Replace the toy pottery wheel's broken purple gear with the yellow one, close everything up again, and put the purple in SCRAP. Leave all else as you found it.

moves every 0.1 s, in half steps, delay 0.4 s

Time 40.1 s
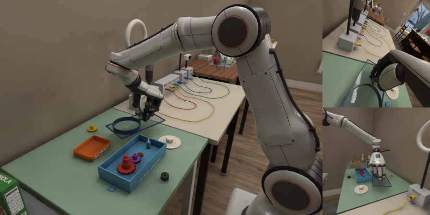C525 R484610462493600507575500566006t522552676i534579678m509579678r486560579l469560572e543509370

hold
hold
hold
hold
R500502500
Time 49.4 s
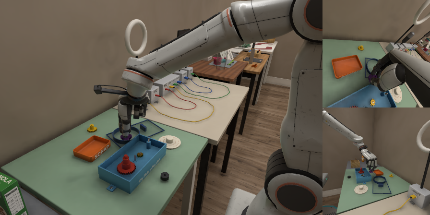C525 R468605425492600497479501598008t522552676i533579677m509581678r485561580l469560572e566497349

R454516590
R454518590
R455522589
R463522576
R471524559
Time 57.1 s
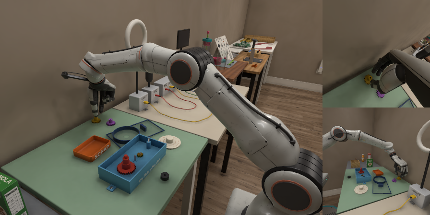C525 R426614480491600500497500600024t521544676i533588678m509589678r486557594l470555584e520535386

R497508497
R499508499
R499508499
R499508499
R497506500
R497506500
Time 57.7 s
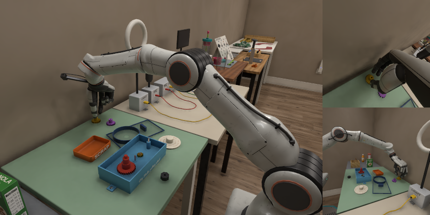C525 R425616479491600500497500600024t521544676i533588678m509589678r486557594l470555584e519535386

R499508499
R499508499
R499508499
R499506499
hold
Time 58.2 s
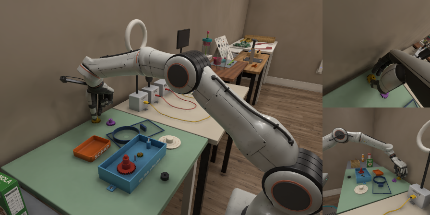C525 R424618479492600500497500600024t521544676i533588678m509589678r486557594l470555584e518537386

R501500499
hold
hold
Rt500501501i500497500m500497500
Rt500503501i500494500m500495500
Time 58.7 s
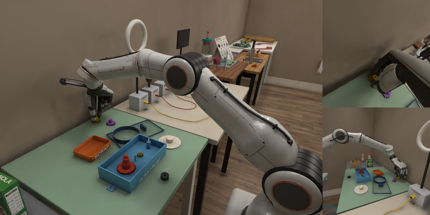C525 R424620479491600500497500600024t521544676i533588678m509589678r486557594l470555584e518538386

Rt500504501m500495500
Rt500506500i500494500m500494500
Rt500506500i500495500m500494500
Ri500499500m500499500
Rt500508497i500497498m500497498r500501499l500500499
Rt501514495i499495497m500495496r500500496l500500496
Rt501515494i499493497m499492496l501501496
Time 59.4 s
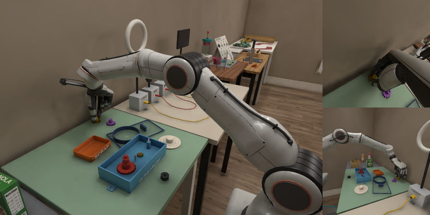C525 R424620479491600500497500600012t521549677i533582678m509583678r486557594l470555584e518538386

Rt501511496i499494498m499493497r500500496l501501496
Rr500500496l501501496
Rt501511497r500500496
Rr500501496l500501497
R501496499r500501496l500501497
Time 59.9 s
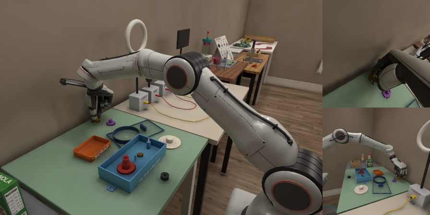C525 R424620479491600500497500600007t521553676i534580677m509582677r486557590l470556581e518538386

R501484499
R503472497r499501496l500501497
R509466492
R517470478500498500500
R533470454500496500500i498494498r500502498l500501499
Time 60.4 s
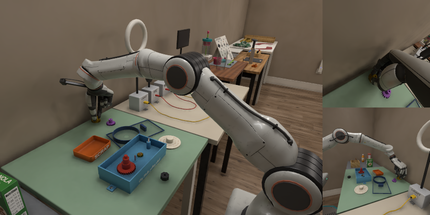C525 R424620479492600500497500600006t521553676i534579677m508581677r486558584l470558576e518538386

R549474432500496500500
R559478423500494500500t502512496i498493498m500493497r500502499
R560482418501492499500t502514496r499502499
R560484418500490497500t502516494i498491497m500492496
R561484417500490497500t502517494m500491496
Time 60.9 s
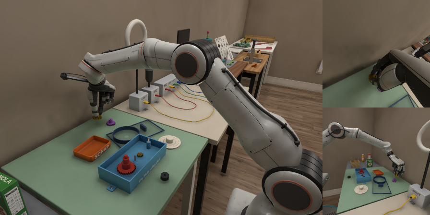C525 R429612472491600500495499600007t521553676i534579677m508581677r486559580l469559573e523529382

R563486418500490497500
R559486420500490497500
R559488417500490497500
R561488417500490497500
R561490417499490499500
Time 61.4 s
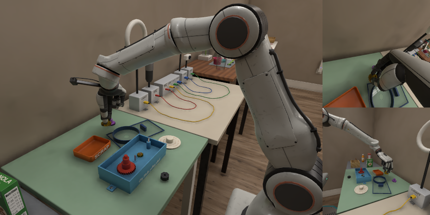C525 R445608450491600502486497599006t521553676i533579678m509581677r485561579l469559573e540509367

R561490420499490499500
R559492420499490496500
R560494418499492496500
R559496420499494499500
R557498424499494499500
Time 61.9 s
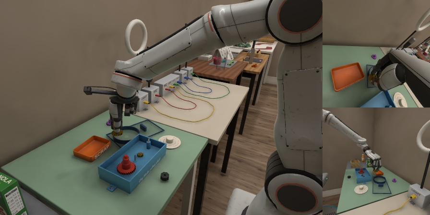C525 R461605427491600503477495597006t521553676i533579678m509581677r485561579l469559573e560499352

R544504440499494499500
R533510456497496497500
R516518479
R503520494
R500514500t502513496i499492497m500492497
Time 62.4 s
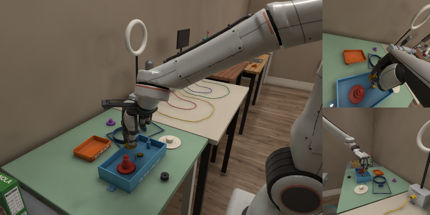C525 R477604405491600504470493595006t521553676i533579678m509581677r485561579l469559573e582496341

Rt502510497i499493498m500494497
hold
Ri498494498
Rt501511497
hold
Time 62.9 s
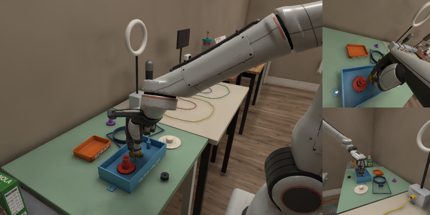C525 R480608401492600503469495595006t521553676i534579678m509581678r485561579l469559573e585497340

R499500501
hold
hold
R501500501
hold
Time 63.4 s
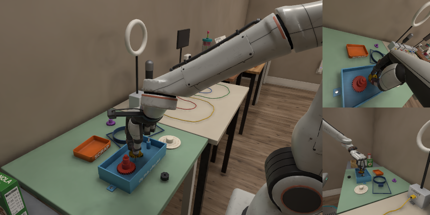C525 R480608401492600503469495595007t521552676i533579678m509581677r485561579l469559573e585496340

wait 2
R501500501500502500500
R501502501500504500500
R501504501
R503508500
R503510500
R500508500
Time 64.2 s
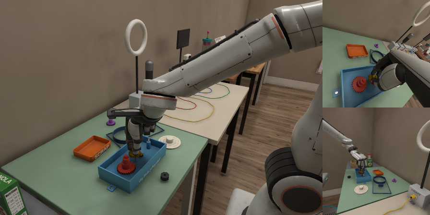C525 R480608401492600503470495595007t521552676i533579678m509581677r485561579l469559573e585496340

R500508500
R500508500
R500508500
R501508501
R503508500
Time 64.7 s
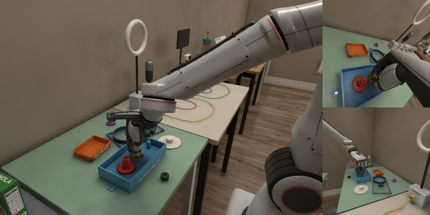C525 R480611401493600503471495596007t521552676i533579678m509581677r485561579l469559573e583496340

R501508499
R500510500
R501510501
R501508501
R500506500
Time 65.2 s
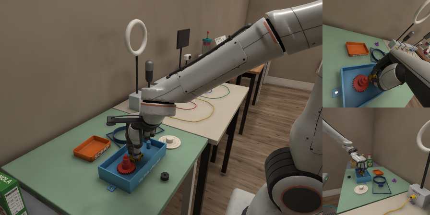C525 R480613401493600503471495595007t521552676i533579678m509581677r485561579l469559573e582496341

Rt503513496
R500498500t503515495i499493497m499493497
hold
R501500501
hold
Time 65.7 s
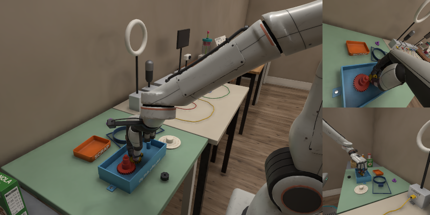C525 R480615401492600503471495596007t521552676i533579677m509581677r485561579l469559573e580496341

hold
hold
Rt501507498i499496499m500497499
R500500500t500499500i500499500m500499500
Ri500501500m500501500
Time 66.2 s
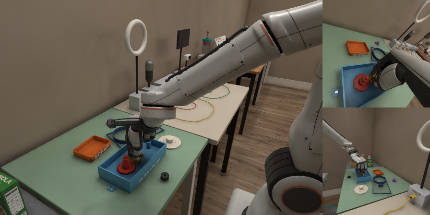C525 R480615401493600503471495595006t521553676i534579677m508580677r485561579l469559573e581496341

Rt500499500i500502500m500502500
Rt500499500i500503500m500503500
Rt500498500i500503500m500503500
Rt500495500i500506500m500506500r500498505l501498503
Rm500504500l500498504
Ri500505500r500497510l501497508
Rl501499504
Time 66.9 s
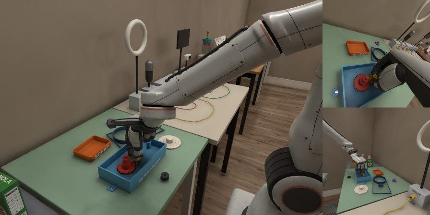C525 R480615401493600503471495596011t521550676i534581677m508583677r485561579l469559573e580496341

Rm501500500r500500505
Ri500500501r500500503l501500502
R503492500r500500503
R501478499l500500502
R501468507500504500500m500501501r500500502l500500502
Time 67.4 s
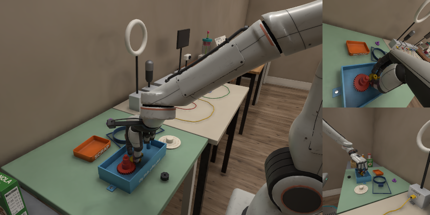C525 R480615401493600503471495595021t521545676i534588677m508588677r485557589l469556580e580496341

R503466523500510500500l500500502
R504470550500522500500l501500502
R506480578499538501500l501499502
R509492595499550501500
R509498598499556501500
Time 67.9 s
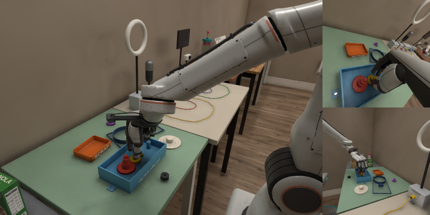C525 R480610402492600503473495596022t521545676i534588678m509588678r486558593l469556582e583496341

R508502593499560501500
R508506588500560500500
R508512588501560501500
R508516591501560501500
R508520593501558501500
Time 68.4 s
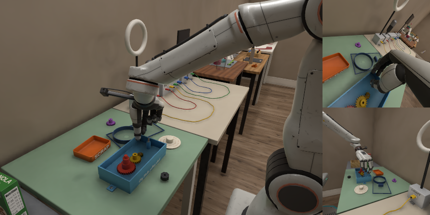C525 R482607425492600503514498599022t521545676i534588678m509589678r486558594l470555585e571497346

R508526591501552501500
R508528576501540501500
R507524555503526500500
R505512531503512500500
R503504511
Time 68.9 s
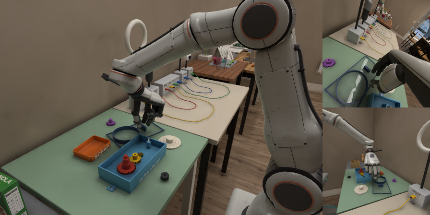C525 R484611450492600506565500576022t521545676i534588678m509589678r486558594l470555585e550503362

hold
hold
hold
hold
hold
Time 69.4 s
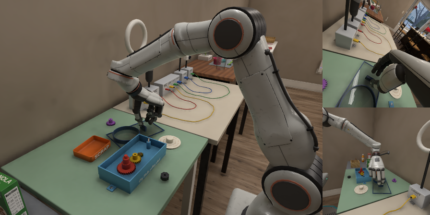C525 R485615461493599507577500564022t521545676i534588678m509589678r486558594l470555585e541510372

R501496499
hold
R501498499
hold
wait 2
R499502499
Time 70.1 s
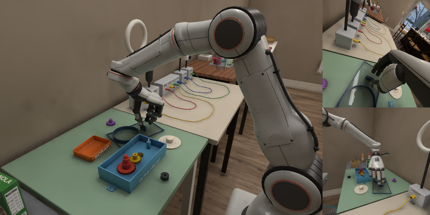C525 R485615461493599508576500564022t521545676i534588678m509589678r486558594l470555585e541510372

R496506499500502500500
R496508501
R499506501
R501506501
R501508501
R499510501
R499508501
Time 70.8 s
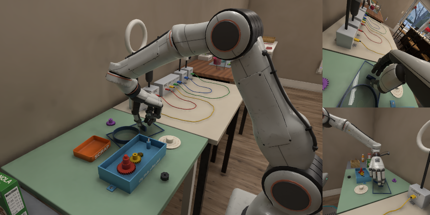C525 R484617461494599508577500564022t521545676i534588678m509589678r486558594l470555585e540511372

R499508501
R500508503
R500508503
R499506501
R500504500t500499501
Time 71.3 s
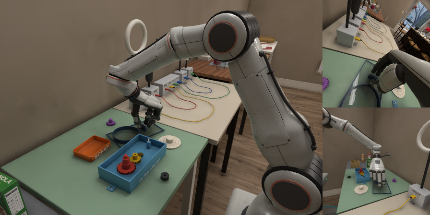C525 R483619461493599508577500564022t521545676i534588678m509589678r486558594l470555585e539512373

R501502499
Rt500498501
hold
Rt501498500
hold
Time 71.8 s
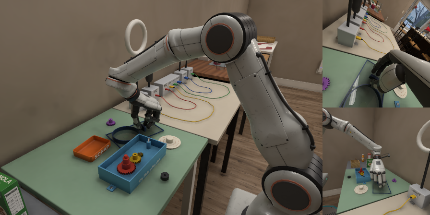C525 R483621462493599508577500564021t521546676i534588678m509589678r486558594l470555585e538513374

Rt500505500i500495500m500495500
R500498497i500494500m500494500
R497498497i500493500m500494500
Rt500501500i499493500m500494500
Ri500493500m500494500
Ri500498499m500494499
Rt500505499i500497499m500498499
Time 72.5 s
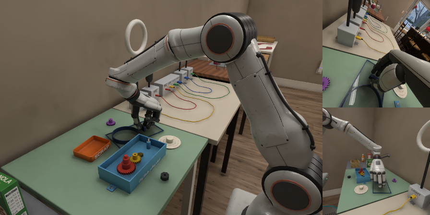C525 R483622462493599508577500564016t521548677i534584679m509585678r486558594l470555585e538513374

Rt502518495i498493497m499495497r500500497l501501498
Rt503529489i497487495m499490494r500500496l501501496
Rt504533487i496484494m499487493r500500496
Rr500500496l501501496
Ri496484494m499486493r500500496l501501497
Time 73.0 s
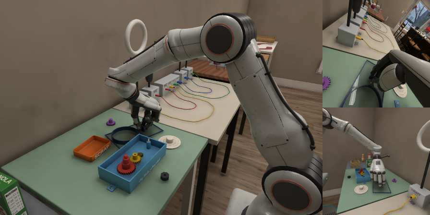C525 R482621462493599508577500564010t521547677i534578678m509578678r486558594l470555585e538513374

Rr500501496l501501497
R501498499m498486493r500501496l500501497
hold
R501494499r500501496l500501497
R501484499
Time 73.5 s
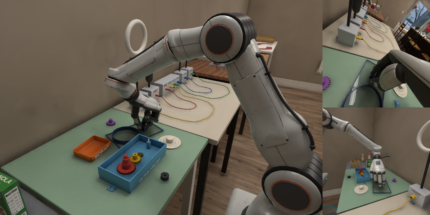C525 R482622462493599508577500564006t521551676i534578678m510579678r486558588l470557579e537513374

R501470499r500501496l500501497
R501458499500498500500
R501446496500496500500r499502498l500501498
R501428490499494501500
R502414479499490501500
